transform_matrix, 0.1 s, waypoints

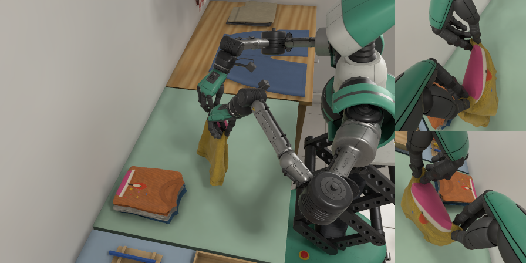R 494 90 249, 1 0 -100, 53 84 1, 2, tips 14 37 125, 22 54 126, 4 54 127, -13 47 121, -27 49 110. L 436 191 246, 0 0 -100, -91 42 0, 0, tips 15 -36 125, 20 -51 126, 5 -51 126, -13 -47 122, -28 -49 109. Base. Camera 267 1043 1067, 21 -70 -68, -97 -24 -6
right matrix: -0.845 0.535 0.013 0.494 0.535 0.845 0.003 0.090 -0.009 0.009 -1.000 0.249; gripper: 0.002; thumb: 0.014 0.037 0.125; index: 0.022 0.054 0.126; middle: 0.004 0.054 0.127; ring: -0.013 0.047 0.121; little: -0.027 0.049 0.110
left matrix: -0.419 -0.908 -0.002 0.436 -0.908 0.419 0.004 0.191 -0.003 0.004 -1.000 0.246; gripper: 0.000; thumb: 0.015 -0.036 0.125; index: 0.020 -0.051 0.126; middle: 0.005 -0.051 0.126; ring: -0.013 -0.047 0.122; little: -0.028 -0.049 0.109
base: 0.000 0.000 0.000

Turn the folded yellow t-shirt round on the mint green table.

right matrix: -0.778 0.628 0.008 0.483 0.628 0.778 0.002 0.091 -0.005 0.006 -1.000 0.249; gripper: 0.000; thumb: 0.019 0.071 0.110; index: 0.019 0.035 0.118; middle: 0.004 0.043 0.121
left matrix: -0.504 -0.864 -0.002 0.440 -0.864 0.504 0.004 0.198 -0.002 0.003 -1.000 0.246; thumb: 0.018 -0.070 0.110; index: 0.019 -0.032 0.118; middle: 0.005 -0.043 0.121
base: -0.001 0.001 -0.001
